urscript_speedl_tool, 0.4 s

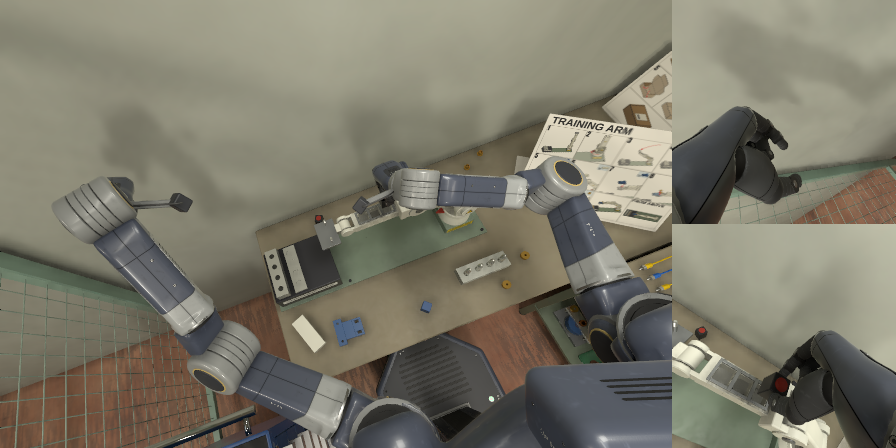R 29 725 386, 0 100 0, -33 1 94, 11, tips 15 28 124, 15 63 126, 7 45 63, -10 42 56, -22 42 51. L -472 522 259, -47 87 -17, 33 0 -94, 21, tips 15 -21 125, 15 -72 126, 6 -44 75, -10 -40 66, -21 -39 60. Base. Camera 1065, -12 91 40, 99 13 0

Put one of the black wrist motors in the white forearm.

speedl(in_tool([0.061, -0.001, 0.058, -0.01, -0.01, -0.02]), a=5) # right
rq_move(255) # right
set_thumb([0.000, 0.000, 0.000]) # right
set_index([0.000, 0.000, 0.000]) # right
set_middle([0.000, 0.000, 0.000]) # right
set_ring([0.000, 0.000, 0.000]) # right
set_little([0.000, 0.000, 0.000]) # right
speedl(in_tool([0.000, 0.000, -0.001, 0.00, 0.00, 0.00]), a=5) # left
rq_move(197) # left
set_thumb([0.000, 0.000, 0.000]) # left
set_index([0.000, 0.000, 0.000]) # left
set_middle([0.000, 0.000, 0.000]) # left
set_ring([0.000, 0.000, 0.000]) # left
set_little([0.000, 0.000, 0.000]) # left
set_base([0.000, 0.000, 0.000])
